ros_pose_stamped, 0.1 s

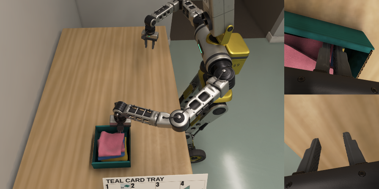R 345 -346 132, -1 0 -100, 93 -36 -1, 40. L 567 281 62, 9 0 -100, -100 3 -9, 8. Base. Camera 484 865 1128, -4 -61 -79, -100 7 0
right_pose: {position: {x: 0.3449, y: -0.3458, z: 0.1322}, orientation: {x: -0.826, y: -0.564, z: 0.002, w: 0.002}}
right_gripper: {position: 0.0399}
left_pose: {position: {x: 0.5668, y: 0.2815, z: 0.0622}, orientation: {x: -0.698, y: 0.715, z: -0.029, w: 0.032}}
left_gripper: {position: 0.0075}
base: {forward: 0.0000, left: 0.0000, turn_left: 0.000}

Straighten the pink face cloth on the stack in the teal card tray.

left_pose: {position: {x: 0.5659, y: 0.2794, z: 0.0744}, orientation: {x: -0.698, y: 0.715, z: -0.029, w: 0.032}}
left_gripper: {position: 0.0276}
